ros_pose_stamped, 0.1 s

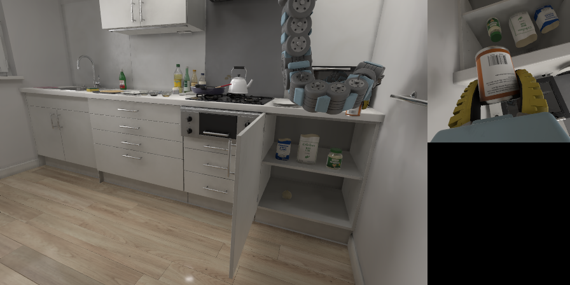R 540 119 785, 37 67 -65, -88 48 0, 65. Base. Camera -340 -959 920, 13 95 -29, 99 -13 2
pose: {position: {x: 0.5396, y: 0.1194, z: 0.7846}, orientation: {x: -0.460, y: 0.782, z: 0.215, w: 0.361}}
gripper: {position: 0.0651}
base: {forward: 0.0000, left: 0.0000, turn_left: 0.000}

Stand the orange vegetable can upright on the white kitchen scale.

pose: {position: {x: 0.5399, y: 0.1188, z: 0.7988}, orientation: {x: -0.460, y: 0.782, z: 0.214, w: 0.361}}
gripper: {position: 0.0554}
base: {forward: -0.0001, left: 0.0000, turn_left: 0.000}
